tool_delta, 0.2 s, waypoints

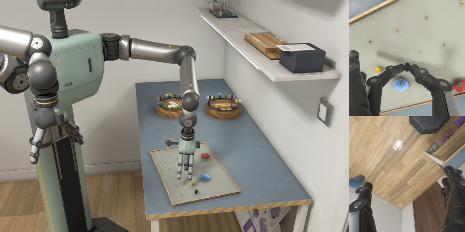R -361 552 894, 0 100 0, 60 0 80, 126, tips 0 -75 145, 23 74 147, 0 74 147, -23 74 147. L 52 886 1276, 0 100 0, 16 0 99, 7, tips 0 14 145, 23 -89 140, 0 -11 146, -23 -85 142. Base. Camera 944, 0 45 89, 100 1 0

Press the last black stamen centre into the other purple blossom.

R500500500500500500500 L515547493500500499493t500492497i500503502m500512495r500504502 B500500500
